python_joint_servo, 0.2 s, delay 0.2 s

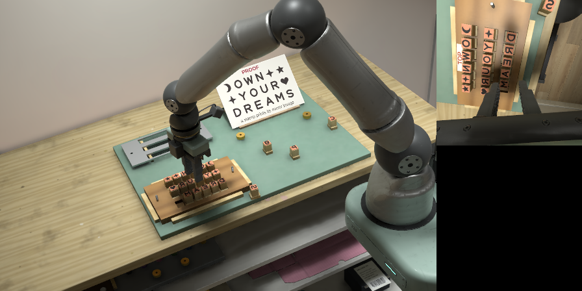R joints 20 28 -23 109 15 46 -66, 415 -306 120, 1 0 -100, -24 97 0, 30. Torso joints 514. Base. Camera 726 836 1107, -25 -75 -61, -91 40 -12
arm.servo_j([0.357, 0.481, -0.410, 1.899, 0.262, 0.806, -1.152])
arm.gripper.move(0.030)
torso.move(0.514)
base.move(0.000, 0.000, 0.000)

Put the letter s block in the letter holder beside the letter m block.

arm.servo_j([0.495, 0.310, -0.298, 2.166, 0.147, 0.685, -1.745])
